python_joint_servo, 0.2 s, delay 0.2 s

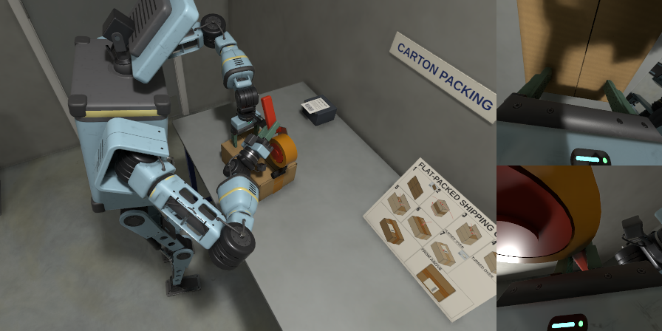R joints 70 53 -93 127 -70 -55 -90, 454 -104 300, 76 51 41, -28 82 -50, 22. L joints 109 15 -113 103 94 -68 15, 396 31 117, 0 0 -100, -94 -35 0, 95. Torso joints 505. Base. Camera 123 -887 1066, 20 62 -76, 96 -27 2
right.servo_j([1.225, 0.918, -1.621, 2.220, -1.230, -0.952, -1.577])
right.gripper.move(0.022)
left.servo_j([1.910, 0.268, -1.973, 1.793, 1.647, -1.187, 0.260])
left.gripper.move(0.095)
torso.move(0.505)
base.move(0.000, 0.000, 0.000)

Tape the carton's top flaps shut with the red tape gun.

right.servo_j([1.217, 0.906, -1.617, 2.218, -1.225, -0.963, -1.563])
right.gripper.move(0.000)
left.servo_j([1.900, 0.316, -1.904, 1.748, 1.701, -1.232, -0.198])
left.gripper.move(0.070)
